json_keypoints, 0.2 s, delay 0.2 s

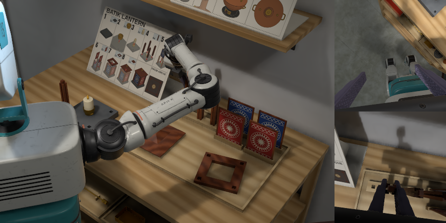R 519 -612 962, 28 -32 -90, -76 -64 -1, 20. L 284 112 1211, 0 0 -100, 0 -100 0, 128. Base. Camera -885 -145 1991, 76 -21 -61, -25 -97 1
{"right": {"points": [485.2, -573.3, 1070.8, 534.1, -599.1, 962.5, 503.9, -624.6, 962.1]}, "left": {"points": [284.2, 111.7, 1331.0, 284.0, 37.5, 1211.1, 284.1, 185.5, 1210.9]}, "base": [0.0, 0.0, 0.000]}

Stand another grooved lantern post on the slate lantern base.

{"right": {"points": [508.1, -517.3, 1093.9, 549.5, -549.6, 985.5, 534.2, -562.4, 985.3]}, "left": {"points": [284.1, 111.8, 1331.0, 284.0, 37.7, 1211.1, 284.0, 185.7, 1210.9]}, "base": [-0.2, 0.1, 0.000]}
